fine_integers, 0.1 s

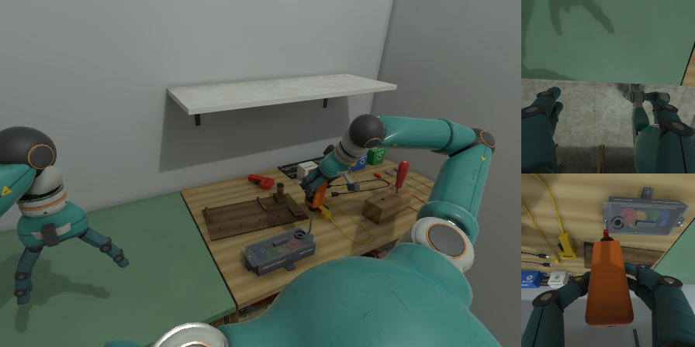R 423 -211 215, 51 6 -86, -10 99 1, 35, tips 0 -26 144, 12 26 146, -12 27 146. L 360 362 221, 0 0 -100, 0 -100 0, 126, tips 0 75 145, 12 -74 147, -12 -74 147. Base. Camera -94 239 617, 78 -41 -48, -46 -89 2
42299,-21113,21518,-1338,25951,477,3514,0,-2580,14448,1152,2630,14596,-1152,2659,14594,36022,36174,22078,31407,25,8,12610,0,7514,14544,1152,-7405,14655,-1151,-7405,14655,0,0,0

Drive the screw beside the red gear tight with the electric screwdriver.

42273,-21221,21048,-1285,26048,432,2052,0,789,12895,1152,-323,13433,-1152,-332,13412,36090,36129,22069,31411,25,1,12610,0,7514,14544,1151,-7405,14655,-1152,-7405,14655,-7,-6,-1
